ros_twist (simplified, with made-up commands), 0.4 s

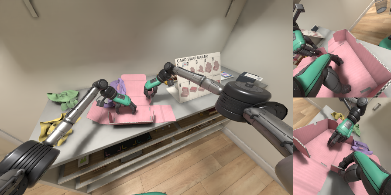R 638 -88 63, 5 0 -100, 6 100 1, 0, tips 15 40 123, 24 52 125, 7 53 125, -10 40 62, -21 39 56. L 555 72 18, 2 3 -100, 0 100 3, 73, tips 15 -3 124, 23 -91 125, 6 -91 125, -10 -40 66, -21 -39 59. Base. Head -6 33. Camera 147 -9 488, 75 -9 -66, -10 -99 1

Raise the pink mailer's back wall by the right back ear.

right_twist: {linear: {x: -0.015, y: 0.001, z: 0.005}, angular: {x: -0.02, y: -0.09, z: 0.01}}
right_gripper: {position: 0.000}
right_thumb: {thumb_x: -0.002, thumb_y: 0.003, thumb_z: 0.000}
right_index: {index_x: 0.000, index_y: 0.000, index_z: 0.000}
right_middle: {middle_x: 0.001, middle_y: -0.004, middle_z: -0.001}
right_ring: {ring_x: 0.001, ring_y: 0.002, ring_z: -0.010}
right_little: {little_x: -0.001, little_y: 0.000, little_z: -0.009}
left_twist: {linear: {x: 0.000, y: 0.000, z: 0.000}, angular: {x: 0.00, y: 0.00, z: 0.00}}
left_gripper: {position: 0.075}
left_thumb: {thumb_x: 0.000, thumb_y: 0.000, thumb_z: 0.000}
left_index: {index_x: 0.000, index_y: 0.000, index_z: 0.000}
left_middle: {middle_x: 0.000, middle_y: 0.000, middle_z: 0.000}
left_ring: {ring_x: 0.000, ring_y: 0.000, ring_z: 0.000}
left_little: {little_x: 0.000, little_y: 0.000, little_z: 0.000}
cmd_vel: {linear: {x: 0.000, y: 0.000}, angular: {z: 0.000}}
head: {pan: 0.00, tilt: 0.00}
